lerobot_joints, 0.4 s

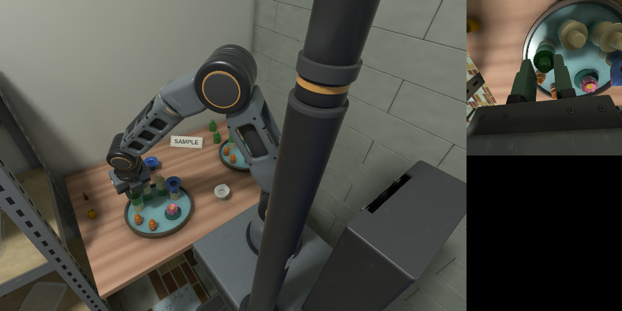R joints -40 21 116 -18 33 54, 416 257 108, 25 0 -97, 0 -100 0, 26. Torso joints 518. Base. Camera -175 357 704, 59 -48 -65, -61 -79 4
{"j1.pos": -39.9, "j2.pos": 20.8, "j3.pos": 116.2, "j4.pos": -17.5, "j5.pos": 33.0, "j6.pos": 53.7, "grip.pos": 28, "t1.pos": 517.7, "forward.pos": 0.0, "left.pos": 0.0, "turn_left.pos": 0.0}

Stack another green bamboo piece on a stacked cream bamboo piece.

{"j1.pos": -32.2, "j2.pos": 15.0, "j3.pos": 116.1, "j4.pos": -11.7, "j5.pos": 38.7, "j6.pos": 42.0, "grip.pos": 32, "t1.pos": 517.7, "forward.pos": 0.0, "left.pos": 0.0, "turn_left.pos": 0.0}
